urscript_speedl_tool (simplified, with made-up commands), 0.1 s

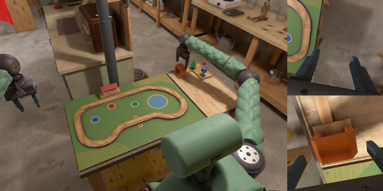R 275 853 1273, 0 100 0, 42 0 -91, 108. L -501 601 587, 0 100 0, -91 0 -42, 54. Base. Camera 965, -1 68 73, 100 2 0

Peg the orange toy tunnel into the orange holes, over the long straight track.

right: speedl(in_tool([0.002, 0.000, 0.028, 0.00, 0.00, 0.00]), a=5)
right: rq_move(4)
left: speedl(in_tool([0.000, 0.000, 0.000, 0.00, 0.00, 0.00]), a=5)
left: rq_move(129)
set_base([0.000, 0.000, 0.00])
